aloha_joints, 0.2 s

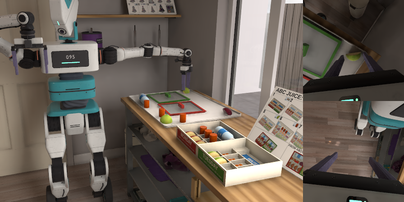R joints 146 48 -108 116 -46 98 -115, 316 -197 1098, 0 0 -100, 0 100 0, 128. L joints 88 119 -99 34 -80 85 139, -78 822 844, 0 0 -100, -70 71 0, 77. Torso joints 299. Base. Camera 1903 -63 1394, -91 28 -29, 30 95 0
[1.530, 2.076, -1.720, 0.593, -1.403, 1.482, 2.424, 0.60, 2.552, 0.840, -1.882, 2.028, -0.810, 1.703, -2.007, 1.00, 0.299, 0.000, 0.000, 0.000]

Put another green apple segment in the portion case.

[1.565, 2.069, -1.763, 0.582, -1.402, 1.462, 2.419, 0.60, 2.552, 0.840, -1.882, 2.028, -0.811, 1.703, -2.006, 1.00, 0.299, 0.000, 0.000, 0.000]
